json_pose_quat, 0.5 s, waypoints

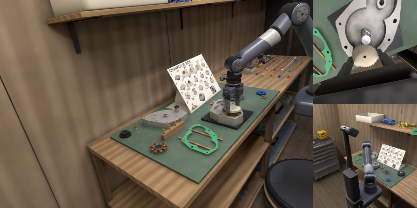R 390 430 99, 0 0 -100, -17 -98 0, 74. Base. Camera 8 1362 581, 65 -65 -40, -74 -66 -13
{"arm": {"position": [0.390, 0.430, 0.099], "rotation": [0.001, -0.996, 0.087, -0.002], "gripper": 0.074}, "base": [0.000, 0.000, 0.000]}

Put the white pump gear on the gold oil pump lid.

{"arm": {"position": [0.390, 0.429, 0.083], "rotation": [0.001, -0.997, 0.076, -0.001], "gripper": 0.069}}
